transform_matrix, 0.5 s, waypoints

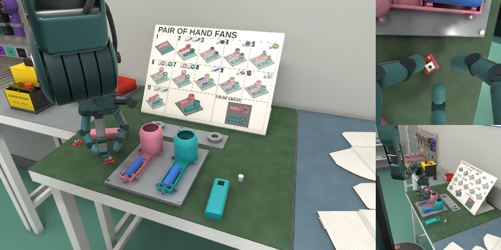R 188 252 40, -14 -23 -96, -99 2 14, 36, tips 0 -27 152, 23 13 152, -23 13 152. Base. Camera -22 -266 422, 59 62 -51, 72 -69 0
matrix: 0.013 -0.990 -0.140 0.188 -0.972 0.021 -0.235 0.252 0.235 0.139 -0.962 0.040; gripper: 0.036; thumb: 0.000 -0.027 0.152; index: 0.023 0.013 0.152; middle: -0.023 0.013 0.152
base: 0.000 0.000 0.000

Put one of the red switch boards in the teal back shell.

matrix: 0.013 -0.990 -0.141 0.188 -0.971 0.021 -0.237 0.251 0.237 0.140 -0.961 0.050; gripper: 0.041; thumb: 0.000 -0.031 0.154; index: 0.027 0.015 0.154; middle: -0.027 0.016 0.154
